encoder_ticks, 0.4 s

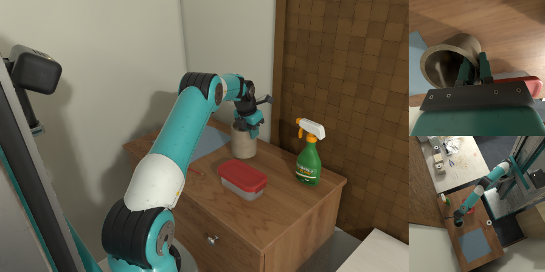R joints -27 59 58 11 49 18, 830 159 122, 26 0 -97, -1 -100 0, 14. Torso joints 760. Camera 70 -523 698, 54 68 -50, 76 -65 -7
1746,2714,2712,2168,2610,2254,14,760

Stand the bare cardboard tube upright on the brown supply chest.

1747,2731,2717,2161,2587,2260,0,760
